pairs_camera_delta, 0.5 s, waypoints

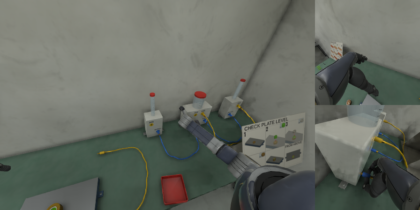R 240 165 826, -11 51 85, 96 -18 23, 2, tips 18 34 106, 19 58 108, 7 45 62, -10 43 56, -22 42 51. L -523 171 353, -2 40 92, 90 41 -15, 96, tips 15 12 123, 21 -106 124, 4 -106 125, -13 -107 122, -28 -104 102. Base. Camera 664, 0 -80 -61

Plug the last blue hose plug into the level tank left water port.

R: position x=-10 y=-8 z=+11 rotation rx=-0.3 ry=+0.2 rz=+0.2 grip=-2 thumb thumb_x=+4 thumb_y=+21 thumb_z=-12 index index_x=+4 index_y=-20 index_z=-13 middle middle_x=+0 middle_y=+0 middle_z=+0 ring ring_x=-1 ring_y=+0 ring_z=-1 little little_x=+1 little_y=-1 little_z=+0 | L: position x=+0 y=-1 z=+1 rotation rx=+0.0 ry=+0.1 rz=-0.1 thumb thumb_x=+0 thumb_y=+0 thumb_z=+0 index index_x=+0 index_y=+0 index_z=+0 middle middle_x=+0 middle_y=+0 middle_z=+0 | base forward=+0 left=+0 turn_left=-0.1
